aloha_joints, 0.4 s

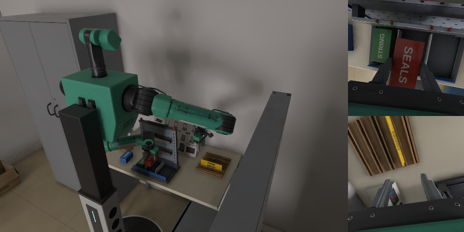R joints 54 57 -90 98 61 -63 -34, 512 -351 185, 5 -2 -100, -99 12 -5, 59. L joints -2 -2 -61 98 -22 -101 54, 309 -67 148, 26 18 -95, -3 -98 -20, 55. Torso joints 923. Base. Camera -706 -856 1149, 76 44 -48, 49 -87 -4
[-0.027, -0.039, -1.057, 1.717, -0.376, -1.754, 0.939, 0.50, 0.951, 0.989, -1.575, 1.710, 1.068, -1.098, -0.594, 0.54, 0.923, 0.000, 0.000, 0.000]

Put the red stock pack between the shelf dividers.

[-0.022, -0.058, -1.043, 1.663, -0.375, -1.715, 0.970, 0.48, 0.951, 0.990, -1.574, 1.711, 1.069, -1.099, -0.594, 0.54, 0.923, 0.000, 0.000, 0.000]
